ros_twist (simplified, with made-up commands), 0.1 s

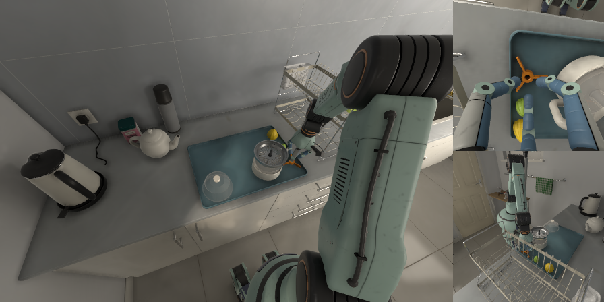R 393 -267 59, 1 5 -100, 41 91 4, 30, tips 0 -24 147, 20 12 146, -20 12 146. Base. Camera 45 185 675, 60 -21 -77, -33 -95 0

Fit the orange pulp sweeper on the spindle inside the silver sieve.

twist: {linear: {x: 0.001, y: 0.003, z: -0.013}, angular: {x: 0.00, y: 0.00, z: 0.00}}
gripper: {position: 0.033}
thumb: {thumb_x: 0.000, thumb_y: 0.000, thumb_z: 0.000}
index: {index_x: 0.000, index_y: 0.000, index_z: 0.000}
middle: {middle_x: 0.000, middle_y: 0.000, middle_z: 0.000}
cmd_vel: {linear: {x: 0.000, y: 0.000}, angular: {z: 0.00}}
